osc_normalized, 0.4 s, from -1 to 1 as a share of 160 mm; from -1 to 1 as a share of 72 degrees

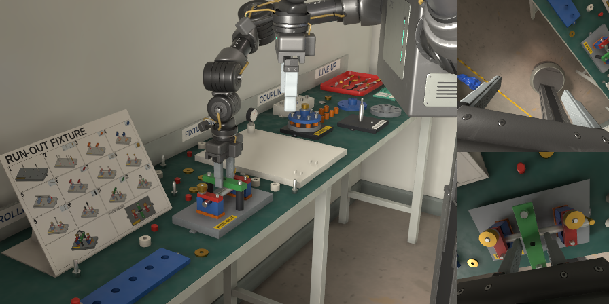R 531 -101 76, 0 0 -100, -55 -84 0, 40. L 400 330 442, 0 0 -100, 0 -100 0, 110. Base. Camera 486 1482 781, 2 -93 -37, -100 -2 0

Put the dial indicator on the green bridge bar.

[0.000, -0.003, 0.074, 0.000, 0.000, 0.000, 0.27, 0.000, 0.000, 0.000, 0.000, 0.000, 0.000, -1.00, 0.000, 0.000, 0.000]
